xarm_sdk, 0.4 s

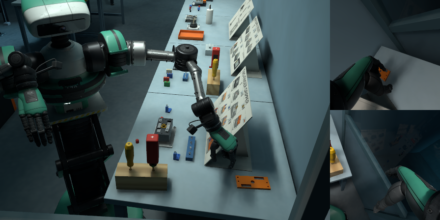R 358 -138 299, 0 0 -100, 100 1 0, 96, tips 15 -12 123, 21 106 124, 4 106 125, -13 107 122, -28 104 102. L 573 411 112, -1 2 -100, -89 -47 0, 29, tips 15 -16 124, 15 -78 125, 6 -43 74, -10 -40 66, -22 -39 59. Base. Camera 1209 -144 883, -74 37 -55, 45 89 0
right.set_servo_cartesian([358.3, -138.2, 299.3, -179.8, 0.1, 90.4])
right.set_gripper_position(850)
right.move_thumb(15.0, -12.0, 123.1)
right.move_index(21.1, 105.7, 124.2)
right.move_middle(4.0, 106.3, 125.3)
right.move_ring(-12.5, 106.7, 121.6)
right.move_little(-28.1, 104.4, 102.2)
left.set_servo_cartesian([573.0, 410.9, 111.7, 179.8, 1.3, -62.3])
left.set_gripper_position(255)
left.move_thumb(14.9, -16.5, 124.2)
left.move_index(15.1, -77.5, 125.3)
left.move_middle(6.5, -43.0, 74.1)
left.move_ring(-10.0, -40.4, 65.6)
left.move_little(-21.8, -38.7, 59.1)
base.move(0.0, 0.0, 0.0)

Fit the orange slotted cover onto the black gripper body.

right.set_servo_cartesian([358.2, -138.4, 299.3, -179.7, 0.1, 90.4])
left.set_servo_cartesian([619.0, 449.8, 94.6, 180.5, 1.2, -43.4])
left.move_thumb(14.7, -16.5, 124.2)
left.move_middle(6.5, -43.1, 73.6)
left.move_ring(-10.0, -40.0, 65.0)
left.move_little(-21.6, -38.8, 59.1)
base.move(0.1, -0.1, 0.0)
